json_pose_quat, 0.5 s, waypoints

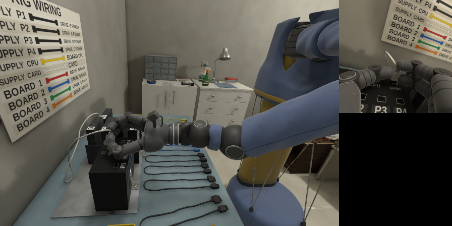R 403 -1037 983, -11 -99 -10, -96 8 27, 3, tips 0 -13 157, 15 10 159, -15 15 160. Base. Camera 788 -901 1231, -91 9 -41, 7 100 7
{"arm": {"position": [0.403, -1.037, 0.983], "rotation": [0.555, 0.566, -0.480, 0.377], "gripper": 0.003, "thumb": [0.000, -0.013, 0.157], "index": [0.015, 0.010, 0.159], "middle": [-0.015, 0.015, 0.160]}, "base": [0.000, 0.000, 0.000]}

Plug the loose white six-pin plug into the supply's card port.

{"arm": {"position": [0.393, -1.051, 0.981], "rotation": [0.559, 0.562, -0.479, 0.377], "gripper": 0.000, "thumb": [0.000, -0.004, 0.151], "index": [0.015, 0.002, 0.154], "middle": [-0.015, 0.004, 0.155]}, "base": [0.000, 0.000, 0.001]}
